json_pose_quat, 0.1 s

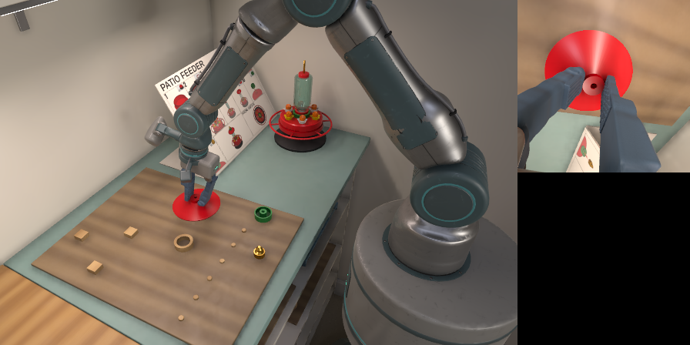R 593 64 37, 19 1 -98, 98 9 19, 26. Base. Camera 64 645 694, 39 -69 -61, -88 -48 -1
{"arm": {"position": [0.593, 0.064, 0.037], "rotation": [0.067, 0.670, 0.736, 0.069], "gripper": 0.026}, "base": [0.000, 0.000, 0.000]}

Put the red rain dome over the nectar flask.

{"arm": {"position": [0.593, 0.064, 0.053], "gripper": 0.017}}
